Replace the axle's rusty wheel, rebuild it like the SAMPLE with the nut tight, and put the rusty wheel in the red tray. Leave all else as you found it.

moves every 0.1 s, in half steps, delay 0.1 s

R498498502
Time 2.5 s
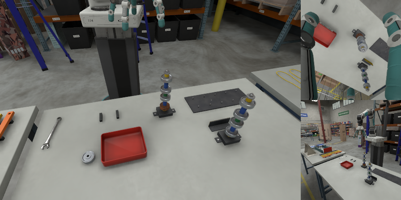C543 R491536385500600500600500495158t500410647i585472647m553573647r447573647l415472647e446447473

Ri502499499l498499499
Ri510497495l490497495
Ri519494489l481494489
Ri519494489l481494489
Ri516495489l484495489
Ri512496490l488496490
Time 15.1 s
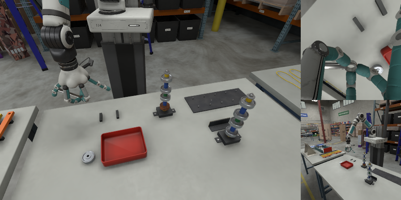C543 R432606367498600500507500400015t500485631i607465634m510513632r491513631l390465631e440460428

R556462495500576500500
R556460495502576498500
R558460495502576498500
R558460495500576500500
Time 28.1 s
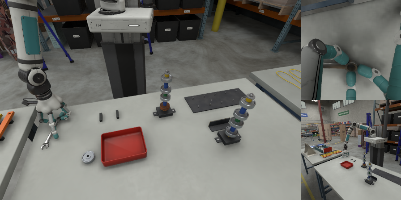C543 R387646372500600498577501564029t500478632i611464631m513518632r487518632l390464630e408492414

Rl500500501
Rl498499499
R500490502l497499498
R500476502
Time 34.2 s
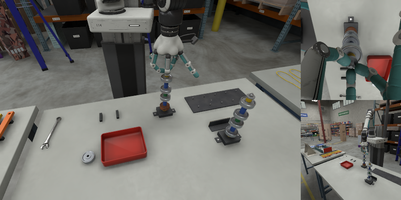C543 R516586384500600500436500423011t500487633i611464631m508511633r492511632l387463629e474453446

Rt500499500m500499500r503496500
Rt500502498m499499498r500499499
Rt500505497i501500499m498498497r501499498l502501502
Rt500507496i497501502m497496497r502498497l506502505
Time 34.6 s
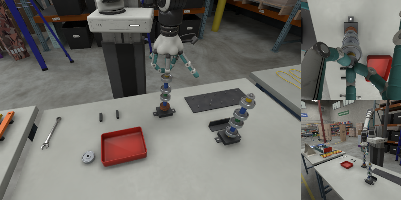C543 R516586384500600500436500423009t500487633i611464631m508510633r493510633l387463629e474453446

R500500502500492498500t500505497i494502505m498497498
R498498502500458498500i494502505l506502505
R498498502500420500500i496501503m498496497l506502505
R498500502498402500500t500505497i498501502r503497497l506502505
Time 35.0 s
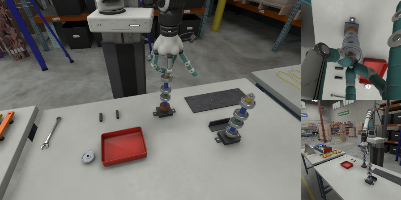C543 R516586384500600500463501407009t500488633i602467639m507511633r493509632l394466635e474453446

R498500502500400500500i498500501m497495497l506502504
R498500502500400500500i499500500l506502504
R498500502500400500500r504497497l507502504
R498500502500400500500t500505496i497501502m497495496l507502504
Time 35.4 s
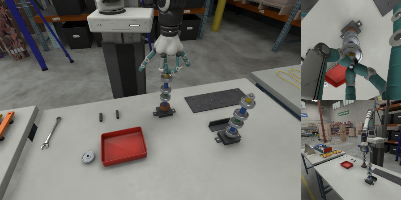C543 R516586384500600500537500407009t500488633i599467640m507511633r492509632l401468640e474453446

R497500504500398500500i494502503l507502504
R497500504500398500500l506502503
R497500504500400500500l505502503
R497500504500400500500i496502502l504501502
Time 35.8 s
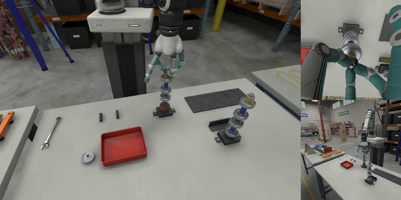C543 R516586384500600500591500458009t500488632i593469643m507511633r492510632l409470644e474453446

R497500504500400500500t500505497i496502502
R497500504500400500500
R495500503500400500500
R495500503500400500500
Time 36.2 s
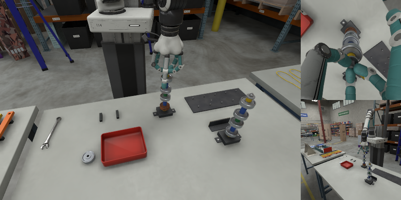C543 R516586384500600500595500532009t500488633i590471645m507511633r492510632l411471645e474453446

R495500503500398500500
R495500503500398500500
R495500503500400500500
R495500503500400500500
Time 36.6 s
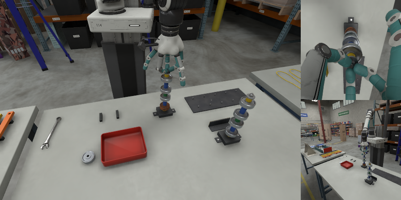C543 R516586384500600500546500589009t500488633i590471645m507511633r492510632l411471645e474453446

R496500501500400500500m498494496r505497496
R496500501500400500500
R496500501500406500500
R496500501500442500500
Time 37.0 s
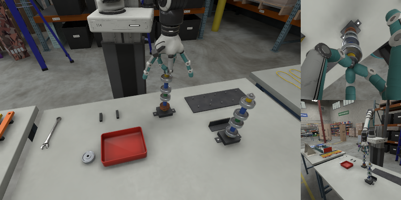C543 R516586384499600500474500597009t500488632i590471645m507511633r492510632l411471645e474453446

R496500501498480500500
hold
R496500501500500500500
hold
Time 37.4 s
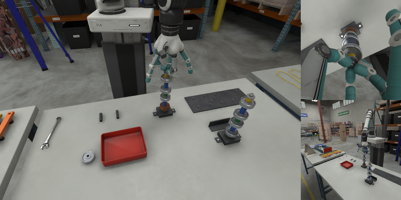C543 R516586384499600500465500594009t500488633i590471645m507511633r492510632l411471645e474453446

Rr506497496
R498498502500500500500
hold
hold
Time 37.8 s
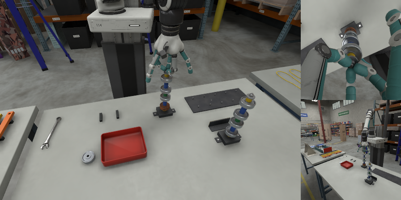C543 R516586384499600500464500593009t500488633i590471645m507511633r493510632l411471645e474453446

hold
R498498502500500500500
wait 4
Rt500502498m499498498r502498498
Rt500499500m499500500r499500500
Rm500501500
Rt500499500m501501500r499501500
Rt500499500m501501500r499502500
Rt500498500m502502500r499502500
Rt500494500i503499499m503504500r497505500l497499499
Rt500495500i512496493r498503500l487496493
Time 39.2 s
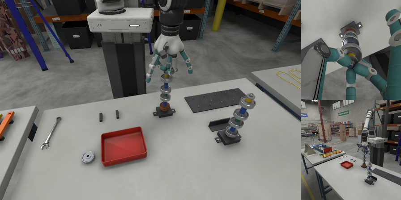C543 R516586384499600500464500593013t500486633i590471645m509512632r492512632l411471645e474453446

Ri513495492m502502500l485495491
Ri515495489l488496492
R498498502500528498500i512496491l491497493
R498500502498568498500l491497493
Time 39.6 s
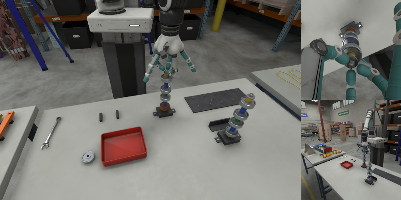C543 R516586384499600500467500594020t500482633i604466636m511515632r490515632l397466637e474453446

R496500501498594500500i505498496r499500500l492498493
R497500504500602500500i504499497l494498495
R497498504500604500500
R498498502500604500500i502499498
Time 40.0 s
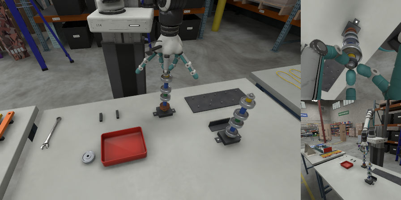C543 R516586384500600500535500593021t500482633i611464630m511515632r489515632l388464630e474453446

R498498502500604500500
R498498502500604500500
R498498502500604500500
R498498502500604500500
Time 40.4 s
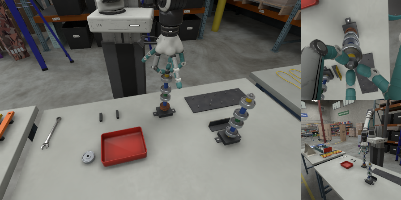C543 R516586384499600500591500541021t500482633i612463629m511515632r489515632l387463629e474453446

R500498502500604500500
R500498502500604500500
R498498502500604500500
R498498502500604500500
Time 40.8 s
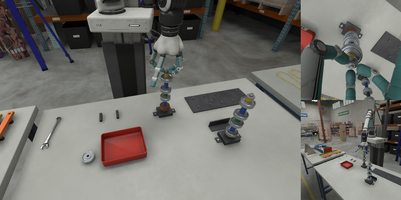C543 R516586384499600501593501464021t500482633i612463629m511515632r489515632l387463629e474453445

R498498502498604500500
R497498504498604500500
R497498504500604498500
R498498502500604498500
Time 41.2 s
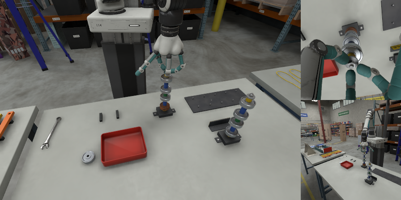C543 R516586384500600500540500408021t500482633i612463629m511515632r489515632l387463629e474453446

R498498502500604500500
R498498502500604500500
R498498502500604500500
R497498504500604500500
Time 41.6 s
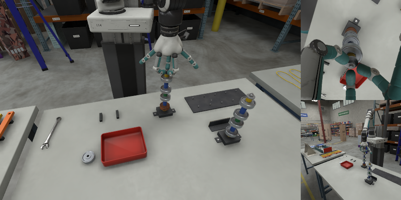C543 R516586384500600500463500407021t500482633i612463629m511515632r489515632l387463629e474453446

R497498504500602500500
R500496502500602500500
R498496502500604500500
R498498502498604500500
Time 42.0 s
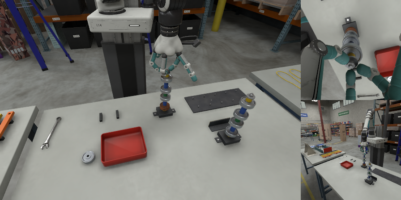C543 R516586384500600500408500460021t500482633i612463629m511515632r489515632l387463629e474453446

R498498502498604500500
R499498504500604500500
R499498504500604500500
R498498502500594500500
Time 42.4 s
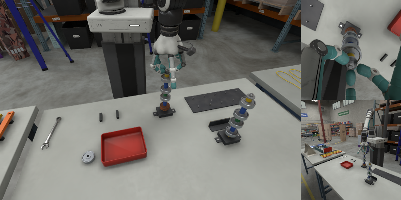C543 R516586384500600500407500537021t500482633i612463629m511515632r489515632l387463629e474453446

R498498502500556500500
hold
R498498502500502500500
hold
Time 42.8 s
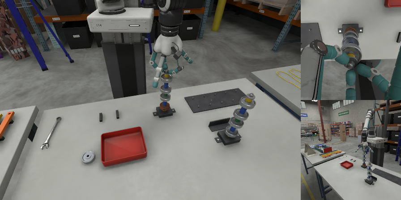C543 R516586384500600500426500567021t500482633i612463629m511515632r489515632l387463629e474453446

Rt500502500m499499500r501499500
Rt500505500m497496500r503497500
Rt500505500
Rt500505500m497496500r503496500
Rt500505500m497496500r503496500
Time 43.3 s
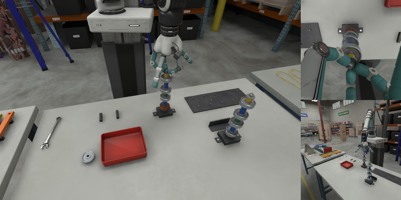C543 R516586384500600500425500567012t500486633i612463629m508511633r491512632l387463629e474453446

Rt500500499m497496500r503496500
Rt500501499m499500500r500499500
Rt500503497i499501501m499499498r501498498
Rt500506496i496501503m498498496r502497496l503501503
Rt500507496i494502505m497496496r503496496l507502506
R499498504500490500500i494502505
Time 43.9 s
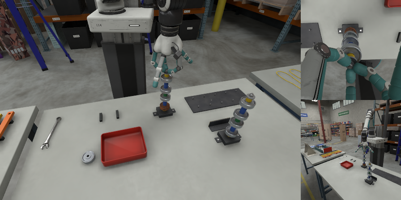C543 R516586384500600500425500567009t500487633i610464631m507509632r492511633l388464630e474453446

R497498504500452500500i494502505m498497498l507502506
R497498504500416500500i494502505l506502505
R497498504500398500500i494502504l506502505
R497500504500394500500i494502504
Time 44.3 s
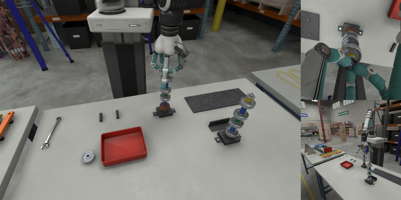C543 R516586384500600500404500529009t500488633i604466636m507509632r492511632l396466637e474453446

R497500504500396498500i494502504
R497500504500396498500i494502504l502501501
R495500503500396500500i494502504
R495500503500396500500i493502504
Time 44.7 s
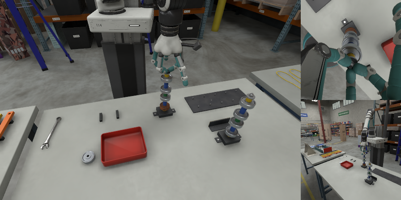C543 R516586384501600500412500452009t500488633i597468641m507509632r492511632l401467640e474453446

R495500503500396500500i493502503l503501502
R495500503500396500500i495502503l505502503
R495500503500396500500
R496500501500396500500
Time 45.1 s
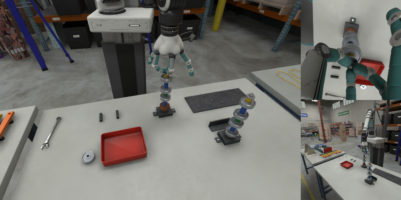C543 R516586384500600500472500404009t500488633i590471645m507509632r493511632l404469642e474453446

R496500501500396500500
R496500501500396500500m497498498l502501501
R496500501500396500500
R496500501500396500500
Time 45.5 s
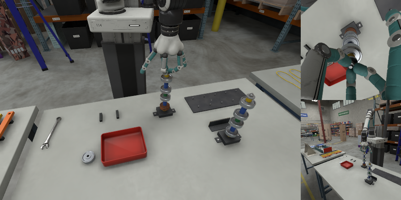C543 R516586384500600501548500412009t500488633i589471645m507510632r493511632l406470643e474453446

R496500501500396500500r502495496l502500501
R496500501500396500500
R498500502500396500500
R498500500500394500500
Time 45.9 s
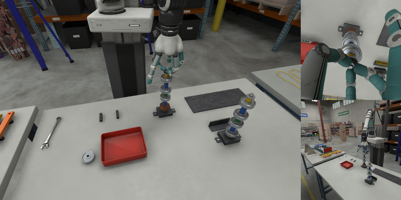C543 R516586385500600501596500472009t500488633i589471645m507510632r492511632l408470644e474453446

R498500500498394500500
R498500500498396500500
R498500500500396500500
R498500502500396500500
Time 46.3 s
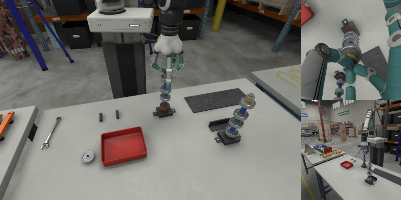C543 R516586385499600500587500549009t500488633i589471645m507511632r492510632l408470644e474453446

R500500502500396500500
R500500502500396500500
R500500502500396500500m499496498r504496496l501501500
R500500502500396500500
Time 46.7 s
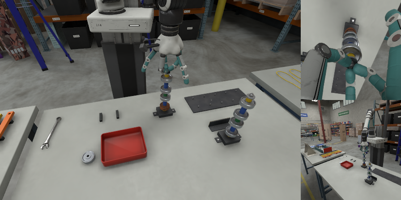C543 R516586384499600500527500596009t500488633i589471645m506511632r491510632l408470644e474453446

R500500502500398498500
R497500504500428498500l501500500
R497500504500468500500
hold
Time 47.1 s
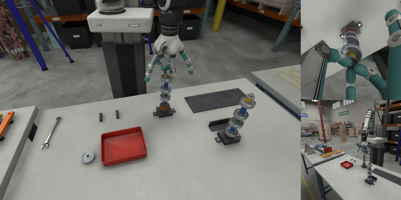C543 R516585384500600500466500594009t500488633i589471645m507510632r492510632l410471645e474453446

hold
R498498502500500500500
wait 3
Rt500504497m499497499r503497498
Rt500501499m500499500r501499499
Rt500499500m500501500r500501500
hold
Rt500499500m501501500r499501500
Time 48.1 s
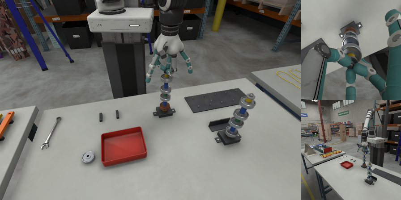C543 R516585384499600500465500594011t500487633i589471645m507511632r492511632l411471645e474453446

Rt500499500m501501500r499501500
Rt500496500m503503500r498503500
Rt500494500i508497496m503504500r497504500l492497496
Ri513496492l487496493
Rt500498499i513496492r499502500l487496492
R497498504500508500500i512496492l487496491
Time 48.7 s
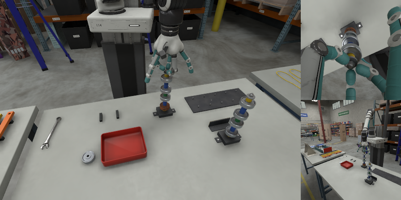C543 R516586384499600500465500594021t500481633i597468641m510514632r489515632l402468641e474453446

R497498504498542500500i512496491l488496491
R499500504498576500500i510497492
R499500504500594500500l494498495
R498500502500600500500i503499497
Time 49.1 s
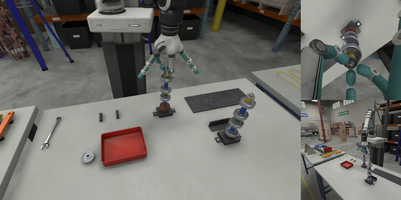C543 R516586384499600500503500600021t500481632i611464631m511515632r489515632l389464631e474453446

R498498502500604500500
R498498502500604500500
R498498502500604500500i502499498
R498498502500604500500i503499497
